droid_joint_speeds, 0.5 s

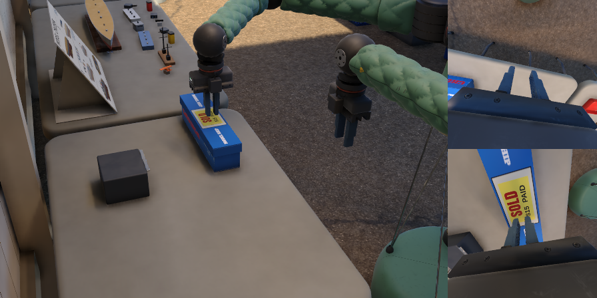R joints 88 66 -86 108 89 -92 -37, 728 -423 119, -1 0 -100, -98 20 1, 12. L joints 96 27 -88 120 96 -91 82, 580 -52 182, 0 0 -100, 20 98 0, 32. Torso joints 519. Camera 1358 709 836, -43 -72 -55, -86 51 0

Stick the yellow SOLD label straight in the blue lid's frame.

[0.00, 0.01, 0.01, -0.03, 0.00, -0.01, -0.03, 0.89, 0.00, 0.00, 0.00, 0.00, 0.00, 0.00, 0.00, 0.71, 0.000]
